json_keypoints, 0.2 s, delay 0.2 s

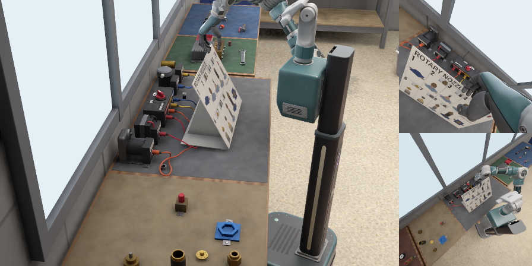R 411 91 355, -28 -11 -95, 89 34 -30, 28, tips 15 25 124, 22 68 125, 4 68 126, -13 68 122, -28 71 109. Base. Camera -463 1842 1128, 40 -75 -52, -88 -47 0
{"arm": {"points": [444.0, 104.1, 469.2, 389.2, 83.0, 361.8, 432.3, 99.3, 347.4], "thumb": [15.4, 25.1, 124.2], "index": [21.5, 68.5, 125.5], "middle": [3.7, 68.1, 125.7], "ring": [-12.9, 68.4, 121.6], "little": [-27.7, 71.1, 109.2]}, "base": [0.0, 0.0, 0.000]}

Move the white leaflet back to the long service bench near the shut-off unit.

{"arm": {"points": [386.9, 82.4, 495.0, 337.7, 63.5, 384.5, 381.3, 79.9, 372.8], "thumb": [15.1, 24.5, 124.2], "index": [21.4, 68.0, 125.5], "middle": [3.7, 67.3, 125.7], "ring": [-13.0, 68.5, 121.7]}, "base": [0.0, -0.1, -0.001]}
